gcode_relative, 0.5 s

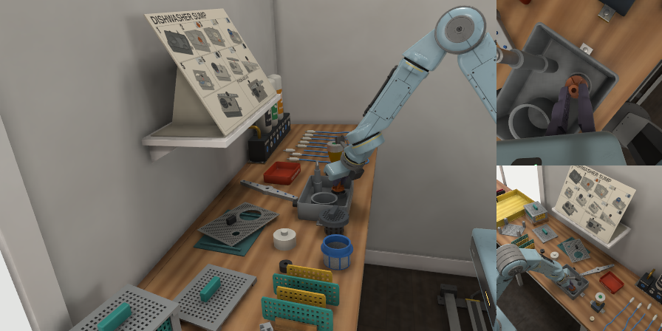R 538 -161 64, 38 -38 -85, -70 -71 1, 14. Camera 408 931 572, 34 -86 -37, -94 -33 -9

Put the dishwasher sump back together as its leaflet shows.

G91 G1 X1.2 Y-1.7 Z-28.9 A0.2 B0.1 C0.0 S7.7
